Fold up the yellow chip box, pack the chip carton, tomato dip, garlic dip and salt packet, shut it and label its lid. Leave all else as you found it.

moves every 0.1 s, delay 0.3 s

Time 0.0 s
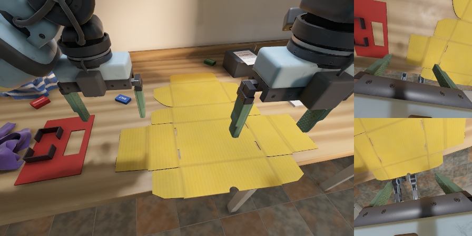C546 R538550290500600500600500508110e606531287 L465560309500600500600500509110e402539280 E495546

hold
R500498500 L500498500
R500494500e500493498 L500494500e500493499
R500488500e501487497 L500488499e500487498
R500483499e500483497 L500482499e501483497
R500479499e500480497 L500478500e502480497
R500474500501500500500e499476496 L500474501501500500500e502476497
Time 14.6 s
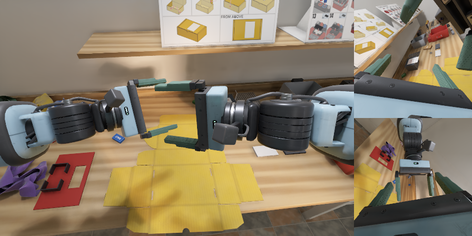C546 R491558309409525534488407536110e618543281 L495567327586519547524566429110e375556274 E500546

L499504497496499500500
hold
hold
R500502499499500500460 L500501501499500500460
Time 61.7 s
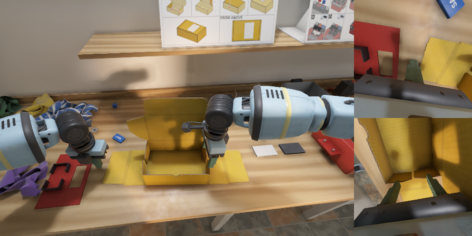C546 R527624324499600501493499600069e596552295 L426638322501600500600499502000e373563270 E500546

hold
L500502503
L500502504
L500501503499500500500
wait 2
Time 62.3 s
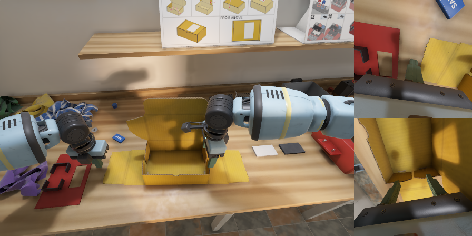C546 R527624324499600501493499600069e596552295 L426638322501600501600499502000e373563270 E500546

hold
L502507501
L503511501
L502510501
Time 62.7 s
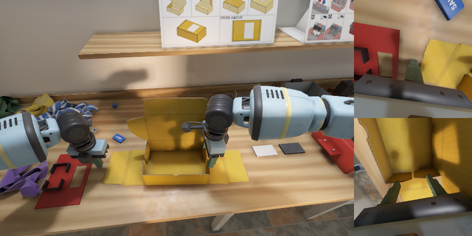C546 R527624324499600501493499600069e596552295 L426638323501600500600499502000e373563271 E500546

L500507501e501499502
L499506501
L500505502
hold
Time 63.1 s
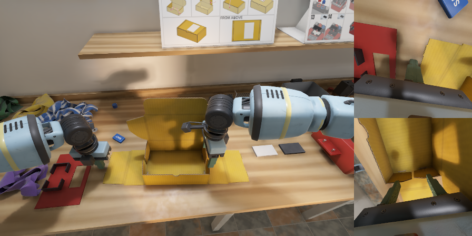C546 R527624324499600501493499600069e596552295 L427641322501600500600499502000e374565271 E500546

L500505502
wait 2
L500504502
L501502502
L503501501
R501515500
L502501502
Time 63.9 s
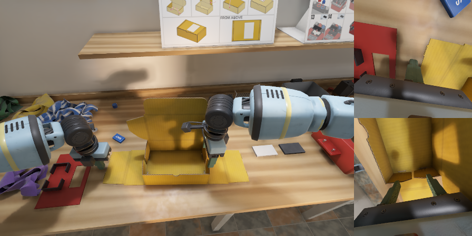C546 R527624324499600501493499600069e596552295 L427642322500600500600500502000e374564272 E500546

L503501502
L504501501
L504501501
L504502502
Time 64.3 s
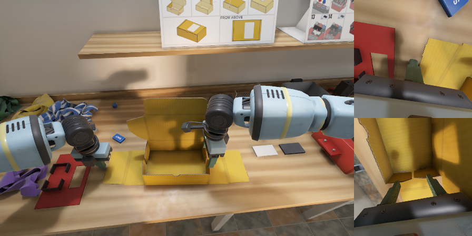C546 R527624324499600501493499600069e597552295 L428642322501600500600499502000e374564272 E500546

L503502502
L502501502
hold
hold
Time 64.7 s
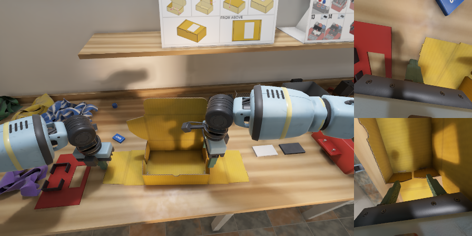C546 R527624324499600501493499600069e597552295 L429642322500600500600500502000e375565272 E500546

hold
L501501501
L502501501
L503502501
L504502501
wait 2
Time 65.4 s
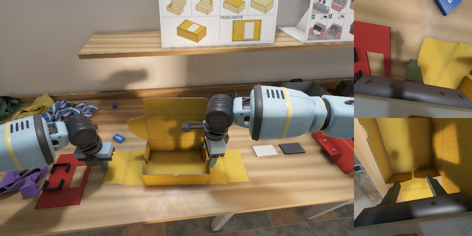C546 R527624324499600501493499600069e597552295 L430642322500600500600500502000e376565273 E500546

L504498501
L504494501
L505489501
L507487502
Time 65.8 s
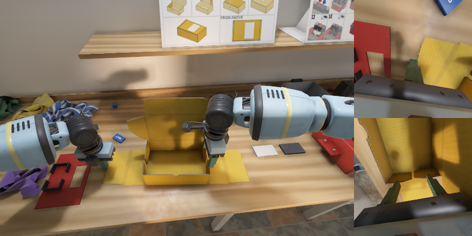C546 R527624324499600501493499600069e597552295 L430642322500600500600500502000e376565273 E500546

L509485502
L511485502
L513486502
L514487502
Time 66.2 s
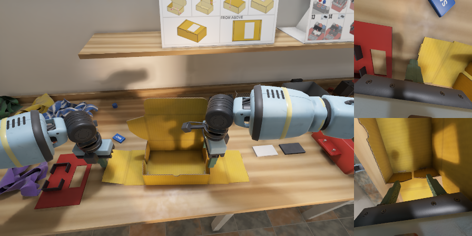C546 R527624324499600501493499600069e597552295 L431636322499600500600501502000e376563273 E500546

L517487502
L520489502500500498500
L525495503500500495500
L527502503500500490500
